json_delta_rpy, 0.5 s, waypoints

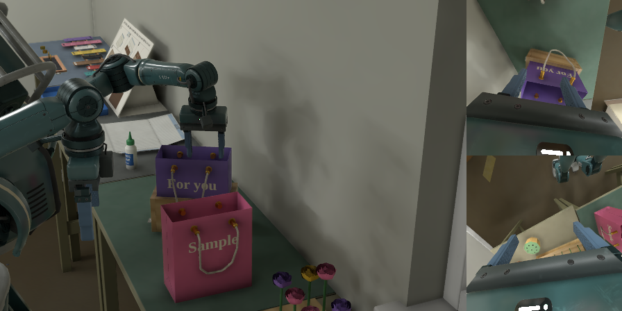R 273 -353 1259, 0 0 -100, 0 100 0, 110. L 498 229 1116, 3 14 -99, -98 19 -1, 68. Base. Camera 418 -1532 1884, 8 91 -40, 100 -9 0

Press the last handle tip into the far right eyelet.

{"right": {"position": {"x": -0.1, "y": -0.2, "z": -0.1}}, "left": {"position": {"x": -3.9, "y": -16.9, "z": 22.7}, "rotation": {"roll": 0.1, "pitch": 0.0, "yaw": 0.1}, "grip": 0.64}, "base": {"forward": 0.0, "left": 0.2, "turn_left": 0.0}}
